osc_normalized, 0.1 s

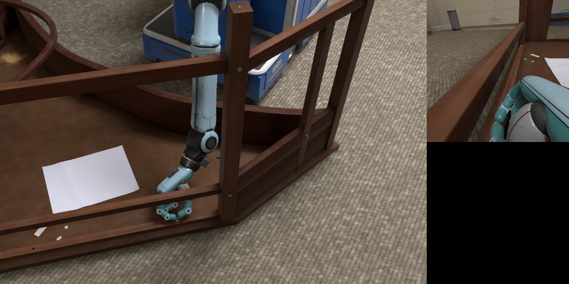R 973 313 46, 43 44 -79, 72 -70 -1, 0, tips 20 43 128, 22 65 130, 8 53 76, -11 49 68, -26 49 61. Camera 1666 823 1287, -60 -34 -72, -51 86 2

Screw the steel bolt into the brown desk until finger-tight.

[0.000, -0.001, 0.000, -0.001, -0.001, -0.154, 1.00, 0.000, 0.000, 0.000, 0.000, 0.000, 0.000, 0.000, 0.000, 0.000, -0.003, 0.010, -0.001, 0.000, 0.000, 0.000]
